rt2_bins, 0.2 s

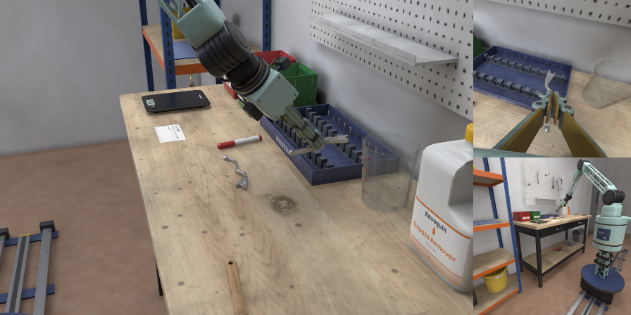R -148 -990 479, 21 -65 -73, -95 -30 -1, 5. Base. Camera -1220 -653 970, 89 -12 -43, -15 -99 -2

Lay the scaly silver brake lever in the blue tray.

0 144 108 125 129 129 100 255 128 128 128
